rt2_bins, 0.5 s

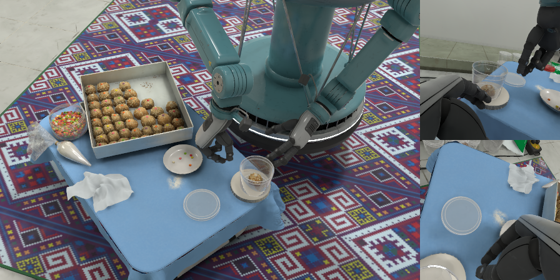R 429 -105 82, -14 42 -90, 28 -85 -44, 0, tips 15 38 125, 16 56 125, 6 44 71. L 318 -13 39, 12 -77 -63, -99 -15 0, 92, tips 15 7 124, 21 -100 125, 4 -100 125. Camera 1102 39 851, -67 -18 -72, -28 96 2

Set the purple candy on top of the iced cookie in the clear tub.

0 129 130 143 118 124 189 254 128 128 128 128 128 128 128 128 128 128 128 128 128 128 128 12 128 128 128 128 128 128 128 128 128
